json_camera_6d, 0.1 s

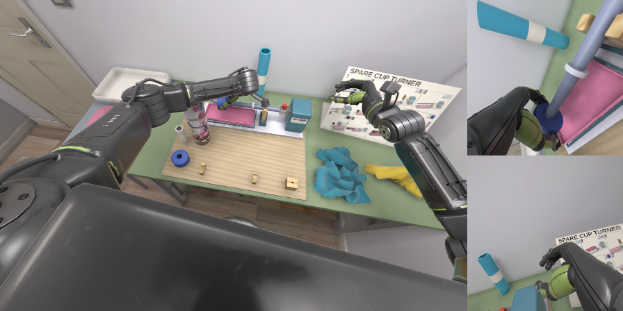R 349 -212 576, -57 -27 77, 61 -77 19, 29, tips 15 25 125, 24 68 126, 6 69 125, -10 41 66, -21 39 59. L -40 -230 729, -59 37 72, -18 81 -55, 60, tips 16 -9 125, 24 -84 125, 7 -85 125, -10 -42 56, -22 -41 51. Base. Head 14 62. Camera 1400, 0 -47 -88
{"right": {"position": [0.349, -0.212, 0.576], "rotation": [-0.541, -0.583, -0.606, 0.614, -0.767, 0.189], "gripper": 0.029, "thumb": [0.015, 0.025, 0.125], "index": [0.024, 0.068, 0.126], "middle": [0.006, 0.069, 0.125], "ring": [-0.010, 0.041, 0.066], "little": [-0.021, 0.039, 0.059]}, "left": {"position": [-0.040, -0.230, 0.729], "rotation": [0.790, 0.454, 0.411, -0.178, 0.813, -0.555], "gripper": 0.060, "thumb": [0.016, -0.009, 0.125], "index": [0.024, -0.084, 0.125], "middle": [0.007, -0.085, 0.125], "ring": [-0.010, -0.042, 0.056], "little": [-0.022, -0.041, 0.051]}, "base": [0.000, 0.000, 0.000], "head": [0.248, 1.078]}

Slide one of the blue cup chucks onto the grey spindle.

{"right": {"position": [0.349, -0.212, 0.575], "rotation": [-0.541, -0.582, -0.607, 0.614, -0.767, 0.189], "gripper": 0.029, "thumb": [0.015, 0.025, 0.125], "index": [0.024, 0.068, 0.126], "middle": [0.006, 0.069, 0.125], "ring": [-0.010, 0.041, 0.066], "little": [-0.021, 0.039, 0.060]}, "left": {"position": [-0.004, -0.224, 0.725], "rotation": [0.790, 0.454, 0.411, -0.179, 0.813, -0.553], "gripper": 0.045, "thumb": [0.017, -0.036, 0.120], "index": [0.022, -0.070, 0.124], "middle": [0.006, -0.071, 0.123], "ring": [-0.011, -0.041, 0.057], "little": [-0.021, -0.041, 0.052]}, "base": [0.000, 0.000, 0.000], "head": [0.248, 1.076]}
